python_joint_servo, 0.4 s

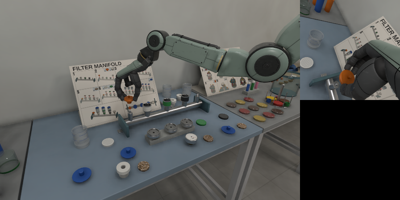R joints -8 30 73 5 -67 -9, 762 133 165, 0 0 -100, 96 28 0, 35, tips 20 28 149, 31 81 150, 8 82 149, -14 52 67. Torso joints 773. Camera 293 628 473, 53 -73 -43, -81 -58 0
arm.servo_j([-0.140, 0.520, 1.281, 0.093, -1.163, -0.152])
arm.gripper.move(0.035)
arm.move_thumb(0.020, 0.028, 0.149)
arm.move_index(0.031, 0.081, 0.150)
arm.move_middle(0.008, 0.082, 0.149)
arm.move_ring(-0.014, 0.052, 0.067)
torso.move(0.773)

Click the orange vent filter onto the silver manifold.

arm.servo_j([-0.137, 0.516, 1.190, 0.099, -1.067, -0.164])
arm.gripper.move(0.020)
arm.move_thumb(0.023, 0.054, 0.142)
arm.move_index(0.029, 0.068, 0.147)
arm.move_middle(0.008, 0.070, 0.145)
